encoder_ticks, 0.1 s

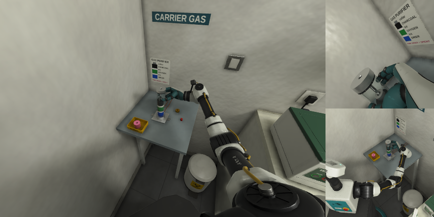R joints 38 34 68 99 -65 16, 625 -288 180, 8 98 -21, 100 -8 2, 48, tips 16 13 124, 24 77 126, 6 77 126, -10 43 56, -22 42 51. Torso joints 360. Base. Head -25 40. Camera 84 -41 618, 67 -32 -67, -42 -91 1
2480,2436,2823,3179,1306,2226,48,16,13,124,24,77,126,6,77,126,-10,43,56,-22,42,51,360,0,0,2048,1765,2507

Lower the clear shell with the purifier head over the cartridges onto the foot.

2480,2433,2814,3180,1305,2218,34,17,33,121,22,67,124,6,66,123,-10,43,56,-22,42,51,360,0,0,2048,1767,2507
